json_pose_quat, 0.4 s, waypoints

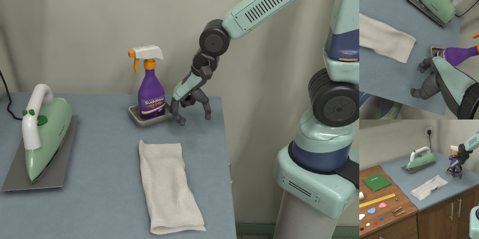R 293 218 58, -23 -19 -95, 74 60 -30, 57, tips 15 11 124, 24 83 125, 7 83 125, -10 40 66, -21 39 59. Camera -288 812 635, 60 -56 -57, -68 -73 0
{"arm": {"position": [0.293, 0.218, 0.058], "rotation": [0.065, -0.423, -0.893, 0.139], "gripper": 0.057, "thumb": [0.015, 0.011, 0.124], "index": [0.024, 0.083, 0.125], "middle": [0.007, 0.083, 0.125], "ring": [-0.010, 0.040, 0.066], "little": [-0.021, 0.039, 0.059]}}

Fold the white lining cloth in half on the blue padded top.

{"arm": {"position": [0.272, 0.256, 0.032], "rotation": [0.062, -0.385, -0.909, 0.146], "middle": [0.007, 0.084, 0.125], "ring": [-0.010, 0.040, 0.065]}}
